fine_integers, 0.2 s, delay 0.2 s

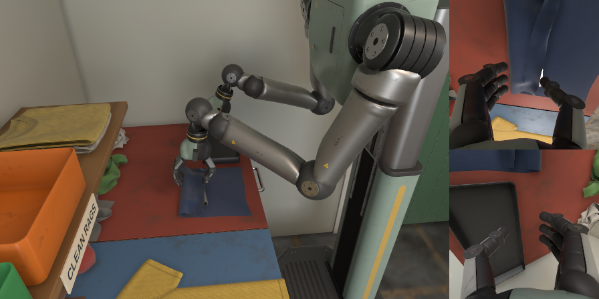R 446 -247 902, 43 0 -90, 90 -1 43, 52, tips 0 -36 145, 23 34 147, 0 34 147, -23 34 146. L 497 1 875, 15 1 -99, -99 5 -15, 56, tips 0 37 145, 23 -36 147, 0 -36 147, -23 -36 147. Base. Camera 444 830 1511, -5 -84 -54, -100 7 -3
44601,-24703,90197,19816,19686,4454,5223,0,-3584,14478,2303,3407,14691,0,3409,14687,-2303,3439,14634,49706,132,87497,-20842,21941,-1475,5599,0,3745,14545,2303,-3630,14696,0,-3625,14696,-2303,-3623,14694,0,0,0

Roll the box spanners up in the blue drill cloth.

43842,-27997,90302,19806,19672,4402,5773,0,-3875,14476,2303,3659,14690,0,3660,14686,-2303,3639,14634,50082,-1504,87238,-21505,21924,-893,6392,0,4117,14545,2303,-3957,14696,0,-3952,14696,-2303,-3950,14693,11,0,1
